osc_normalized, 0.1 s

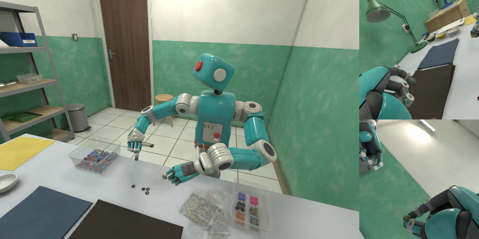R 383 -242 138, 84 36 -40, 31 29 91, 0, tips 10 27 82, 11 35 83, 4 29 44, -6 27 40, -14 27 35. L 434 -90 137, -12 -51 -85, -68 67 -31, 30, tips 10 -4 72, 10 -58 73, 4 -29 49, -6 -27 44, -14 -26 39. Camera 792 23 522, -87 -24 -44, -28 96 4

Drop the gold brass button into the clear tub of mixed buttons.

[-0.029, -0.084, -0.001, 0.015, 0.047, -0.098, 0.99, 0.000, 0.000, 0.000, 0.000, 0.000, 0.000, 0.000, 0.000, 0.000, 0.000, 0.000, 0.000, 0.000, 0.000, 0.000, -0.015, 0.063, 0.012, 0.000, 0.000, 0.000, 0.04, 0.000, 0.000, 0.000, 0.000, 0.000, 0.000, 0.000, 0.000, 0.000, 0.000, 0.000, 0.000, 0.000, 0.000, 0.000]
